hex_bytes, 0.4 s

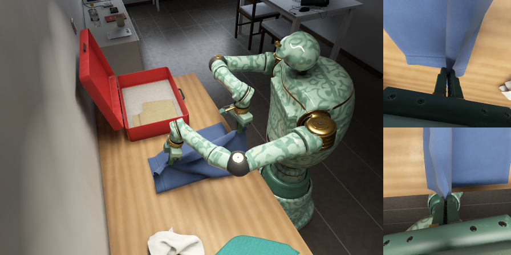R 182 862 861, 0 100 0, -46 0 89, 4. L -138 953 759, -26 96 -5, 23 2 -97, 5. Base. Camera 1080, -3 70 72, 100 4 0

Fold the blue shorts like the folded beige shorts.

7FF806800800800800FFF8007FB800800800800EF5942367892
